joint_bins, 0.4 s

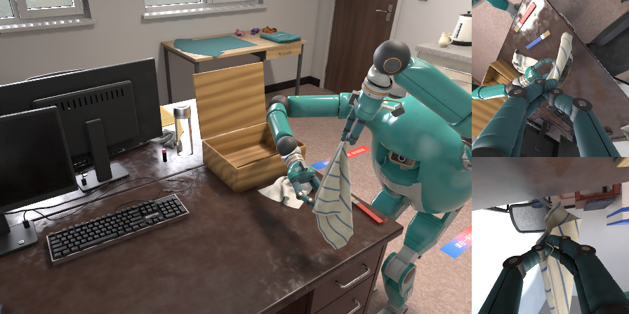R joints 99 68 -67 106 123 -21 -130, 573 16 140, 25 91 -35, -97 26 0, 0, tips 0 -5 146, 12 3 146, -12 4 148. L joints 149 49 -72 51 -60 111 89, 565 83 388, -2 -30 -95, 76 62 -22, 0, tips 0 -6 141, 12 3 143, -12 -4 147. Torso joints 324. Base. Camera 1256 599 810, -48 -72 -51, -83 55 1

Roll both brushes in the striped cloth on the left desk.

128 128 128 128 128 128 128 0 128 128 128 128 128 128 128 128 128 128 128 128 128 128 128 128 0 128 128 128 128 128 128 128 128 128 128 128 128 128
